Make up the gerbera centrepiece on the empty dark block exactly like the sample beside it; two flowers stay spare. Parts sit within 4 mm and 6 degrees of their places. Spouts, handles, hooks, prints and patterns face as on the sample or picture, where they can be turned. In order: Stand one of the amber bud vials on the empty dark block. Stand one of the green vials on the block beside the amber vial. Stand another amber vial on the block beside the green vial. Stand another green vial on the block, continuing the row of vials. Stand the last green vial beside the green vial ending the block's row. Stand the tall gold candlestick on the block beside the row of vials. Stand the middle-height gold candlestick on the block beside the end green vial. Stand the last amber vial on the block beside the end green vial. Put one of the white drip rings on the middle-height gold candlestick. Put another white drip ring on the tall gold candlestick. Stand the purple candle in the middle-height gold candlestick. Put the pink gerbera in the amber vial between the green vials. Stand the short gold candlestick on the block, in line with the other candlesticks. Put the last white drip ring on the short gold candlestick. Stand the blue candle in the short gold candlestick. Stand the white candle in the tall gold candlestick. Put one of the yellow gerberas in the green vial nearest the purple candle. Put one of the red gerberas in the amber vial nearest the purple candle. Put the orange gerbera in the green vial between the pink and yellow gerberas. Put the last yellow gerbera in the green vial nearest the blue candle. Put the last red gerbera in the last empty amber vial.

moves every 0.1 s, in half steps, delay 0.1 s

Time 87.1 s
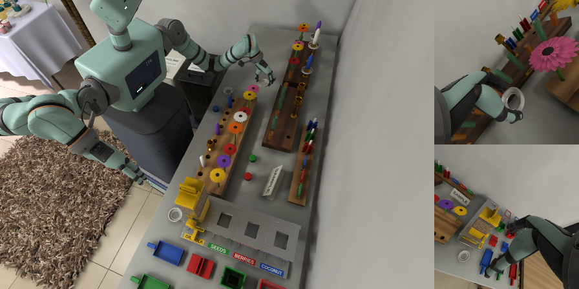C557 R436628318501600506584502446081t513490603i518589604m503590605e344597340 L550697470500600500411500546048t513493604i518431606m503431605e483701509

L574440480500492498500e573450462
L578442479500492498500e569444463
L580448481500494498500e563442464
L582454479500494498500
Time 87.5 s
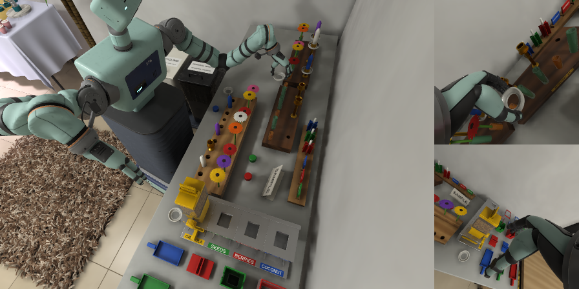C557 R436628318501600506584502446081t513490603i518589604m503590605e344597340 L567685465499600500409499542048t513493604i518431606m503431605e499689501

L584462478500492498500
L580480479500492498500
L570502483500494498500
L551528488499496496500
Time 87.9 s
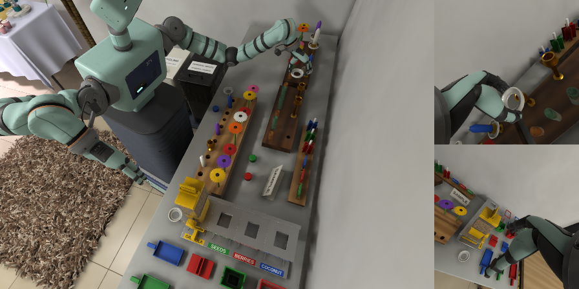C557 R436628318501600506584502446081t513490603i518589604m503590605e344597340 L586681460499600500407499536048t513493604i518431606m503431605e508676494

L529544493499496496500
L514544498
L504534499
L498518500
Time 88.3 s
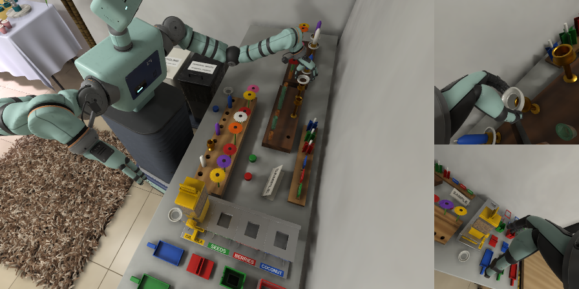C557 R436628318501600506584502446081t513490603i518589604m503590605e344597340 L589690459500600500406500535048t513493604i518431606m503431605e508678494

hold
L498498502
hold
L498498500
L500506498502500498500
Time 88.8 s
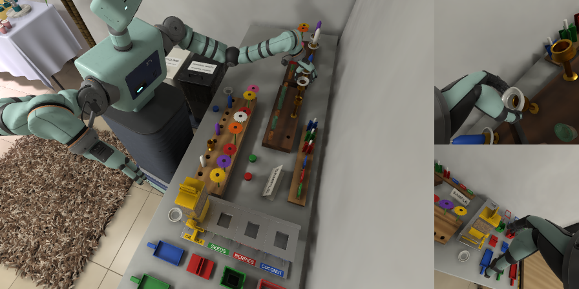C557 R436628318501600506584502446081t513490603i518589604m503590605e344597340 L589691459500600500406500535048t513493604i518431606m503431605e507678495

L499516496504500497500
L498522498502500498500
L498524500
L498522500
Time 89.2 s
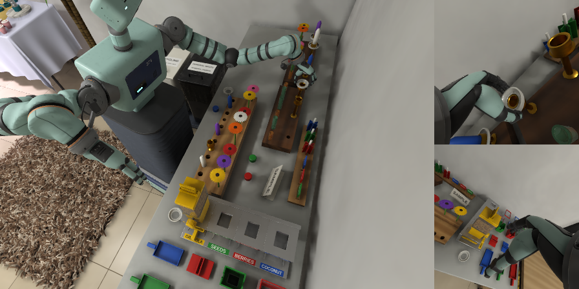C557 R436628318501600506584502446081t513490603i518589604m503590605e344597340 L589695459502600501406501535048t513493604i518431606m503431605e506680495

L498518500
L498508502
L498500502
hold
